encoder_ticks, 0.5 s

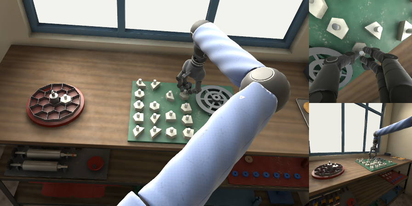R joints 108 41 -124 71 -67 22 71, 940 -457 63, 7 9 -99, 65 76 11, 4, tips 0 -15 176, 15 16 178, -15 8 178. Torso joints 599. Base. Camera -4 -320 986, 67 1 -74, 9 -99 7
3277,2516,636,2853,1286,2298,2858,4,0,-15,176,15,16,178,-15,8,178,599,0,0,2048

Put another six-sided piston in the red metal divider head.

3315,2508,659,2882,1240,2306,2867,0,0,-7,174,15,8,175,-15,5,176,599,0,0,2048
